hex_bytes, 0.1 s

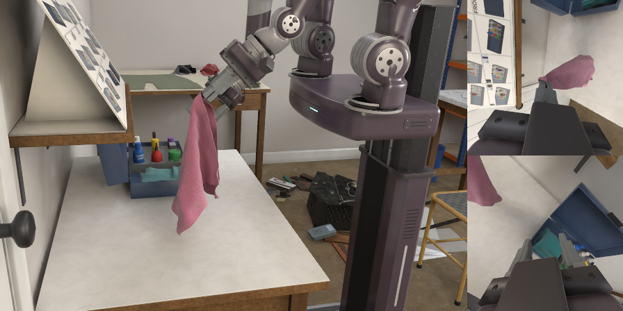R -85 340 1229, -67 67 -32, -72 -51 47, 56. L -45 218 978, -72 69 -7, 68 72 9, 2. Base. Camera 574, 1 35 94, 100 -3 0

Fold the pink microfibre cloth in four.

7F87DF81A8858647FB68B7FF7CA7D178880383CFFA800800800
